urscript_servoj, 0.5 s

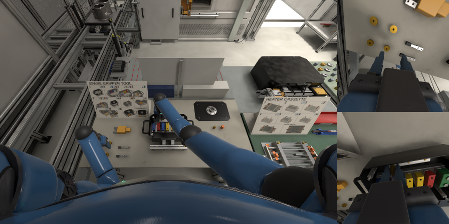R joints -29 37 42 0 -80 29, 567 49 76, 0 0 -100, 0 -100 0, 16. L joints 35 -6 110 0 -104 -25, 337 399 112, 0 0 -100, 17 -98 0, 48. Torso joints 845. Base. Head 0 58. Camera 99 0 906, 53 0 -85, 0 -100 0
servoj([-0.4988, 0.6500, 0.7411, -0.0028, -1.3942, 0.4992]) # right
rq_move(211) # right
servoj([0.6180, -0.1060, 1.9211, -0.0030, -1.8159, -0.4431]) # left
rq_move(125) # left
set_torso([0.845])
set_base([0.000, 0.000, 0.0000])
set_head([-0.0015, 1.0123])

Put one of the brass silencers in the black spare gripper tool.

servoj([-0.4987, 0.6911, 0.6077, -0.0027, -1.3017, 0.4993]) # right
rq_move(236) # right
servoj([0.6171, -0.1041, 1.9184, -0.0033, -1.8156, -0.4422]) # left
set_base([0.000, 0.000, 0.0001])
set_head([-0.0002, 1.0133])
